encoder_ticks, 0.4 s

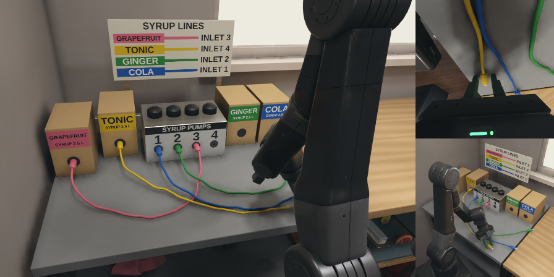R joints -17 21 130 -41 43 138, 343 -70 17, 3 -46 -89, 100 6 0, 28. Torso joints 337. Camera -271 242 575, 86 -5 -51, -3 -100 5
1855,2291,3533,1579,2538,3616,28,337

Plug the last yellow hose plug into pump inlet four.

1857,2292,3533,1577,2537,3615,0,337
